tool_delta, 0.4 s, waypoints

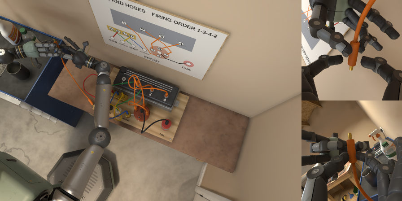R -457 940 560, -90 -28 34, 10 61 79, 7, tips 0 -12 143, 23 81 144, 0 12 145, -23 78 145. L -461 922 575, 91 17 38, -40 61 68, 28, tips 0 24 128, 23 -100 131, 0 -22 131, -23 -100 131. Base. Camera 1309, 0 96 29, 100 0 0

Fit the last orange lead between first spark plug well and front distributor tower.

R503498502499501500493t500538473i500500500m500448451r500500500 L503501454500500500501t500501500i500498498m500499500r500497497 B500500500
